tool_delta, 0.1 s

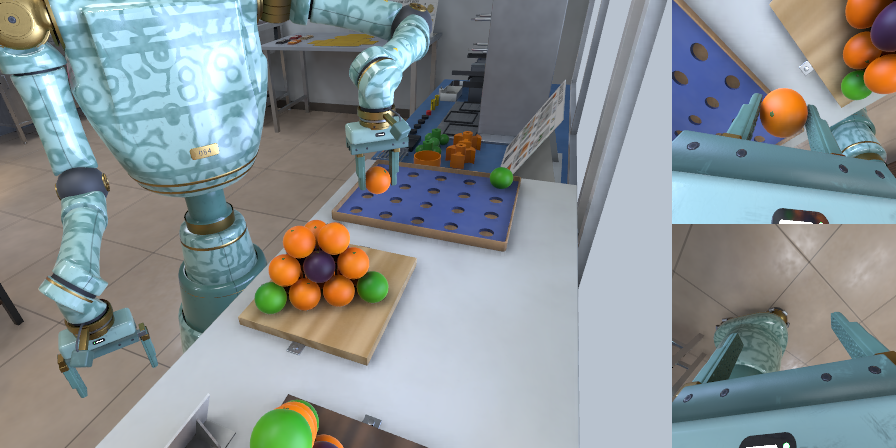R -436 618 516, 0 100 0, -87 0 -50, 110. L 59 387 778, 1 100 1, -98 1 -20, 53. Base. Camera 1385, -3 53 85, 100 6 0

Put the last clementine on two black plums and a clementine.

R500500500500500500500 L530549497499500502498 B500500500
